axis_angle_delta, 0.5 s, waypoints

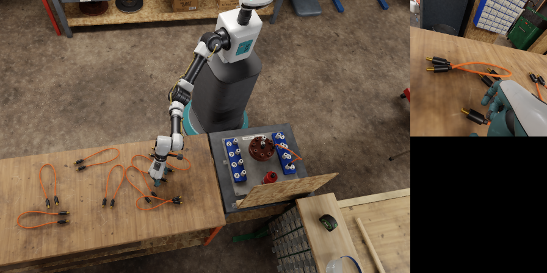R 528 -674 855, 15 12 -98, 61 -79 0, 31, tips 16 15 109, 16 78 109, 6 43 74, -10 40 66, -21 39 60. Base. Camera 1021 -834 2387, -37 27 -89, 43 90 10

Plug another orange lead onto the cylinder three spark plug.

position: 0.0 0.0 -0.4; rotation: 0.01 0.07 1.00 0.7; gripper: 1.9; thumb: 0.1 0.7 -0.2; index: 0.1 -0.9 -0.1; middle: 0.0 0.1 0.0; little: 0.0 0.0 0.0
base: 0.0 0.0 0.0
